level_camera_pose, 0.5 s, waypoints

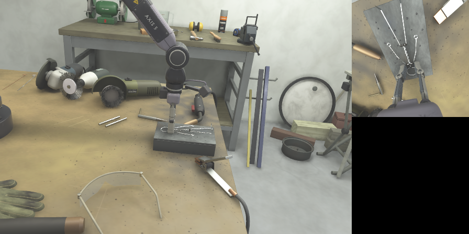R 18 367 717, 0 100 0, -5 0 -100, 19. Camera 424, 4 43 90, 100 -8 0
R505592429500600500495500400019

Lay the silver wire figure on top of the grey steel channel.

R504592429500600500495500400040
